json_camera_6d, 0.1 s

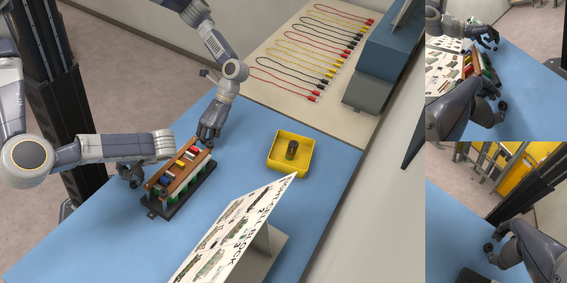R -238 109 1042, -6 68 73, -83 -44 35, 31, tips 15 24 124, 24 70 125, 6 70 125, -10 40 66, -21 39 60. L -15 -20 1177, -6 68 73, 56 -59 58, 31, tips 16 -23 124, 24 -70 125, 6 -70 125, -10 -40 66, -21 -39 60. Base. Camera 889, 5 -68 -73
{"right": {"position": [-0.238, 0.109, 1.042], "rotation": [-0.562, 0.581, -0.589, -0.826, -0.442, 0.351], "gripper": 0.031, "thumb": [0.015, 0.024, 0.124], "index": [0.024, 0.070, 0.125], "middle": [0.006, 0.070, 0.125], "ring": [-0.010, 0.040, 0.066], "little": [-0.021, 0.039, 0.060]}, "left": {"position": [-0.015, -0.020, 1.177], "rotation": [-0.824, -0.447, 0.349, 0.564, -0.585, 0.582], "gripper": 0.031, "thumb": [0.016, -0.023, 0.124], "index": [0.024, -0.070, 0.125], "middle": [0.006, -0.070, 0.125], "ring": [-0.010, -0.040, 0.066], "little": [-0.021, -0.039, 0.060]}, "base": [0.000, 0.000, 0.000]}

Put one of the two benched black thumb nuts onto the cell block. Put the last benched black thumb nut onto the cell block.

{"right": {"position": [-0.239, 0.114, 1.046], "rotation": [-0.576, 0.578, -0.578, -0.816, -0.449, 0.364], "gripper": 0.031, "thumb": [0.015, 0.023, 0.124], "index": [0.024, 0.071, 0.125], "middle": [0.006, 0.070, 0.125], "ring": [-0.010, 0.040, 0.066], "little": [-0.021, 0.039, 0.060]}, "left": {"position": [-0.016, -0.016, 1.181], "rotation": [-0.833, -0.437, 0.338, 0.550, -0.592, 0.589], "gripper": 0.031, "thumb": [0.016, -0.024, 0.124], "index": [0.024, -0.070, 0.125], "middle": [0.006, -0.070, 0.125], "ring": [-0.010, -0.040, 0.066], "little": [-0.022, -0.039, 0.060]}, "base": [0.000, 0.000, 0.000]}
